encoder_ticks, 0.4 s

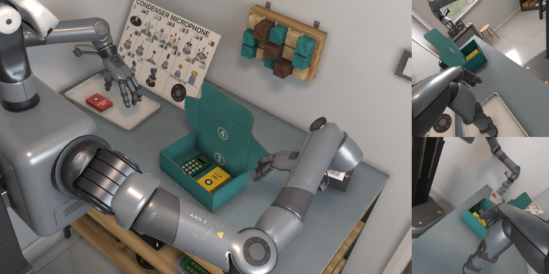R joints 27 65 -13 89 111 -97 -78, 511 -344 179, -2 10 -100, -15 98 10, 96, tips 17 -13 122, 29 105 124, 6 107 125, -18 107 121. L joints 27 75 -31 102 111 -71 -67, 506 297 121, 0 -1 -100, -4 100 -1, 96, tips 17 12 122, 29 -102 125, 6 -107 125, -18 -107 121. Torso joints 682. Camera -245 -700 1059, 58 47 -67, 67 -73 7
2354,2784,1904,3066,3314,942,1166,96,17,-13,122,29,105,124,6,107,125,-18,107,121,2360,2897,1694,3209,3312,1239,1288,96,17,12,122,29,-102,125,6,-107,125,-18,-107,121,682

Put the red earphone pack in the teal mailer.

2354,2784,1904,3066,3313,943,1165,96,17,-13,122,29,106,124,6,107,125,-18,107,122,2325,2903,1718,2995,3364,1170,1096,96,17,12,122,29,-105,124,6,-107,125,-18,-107,121,683
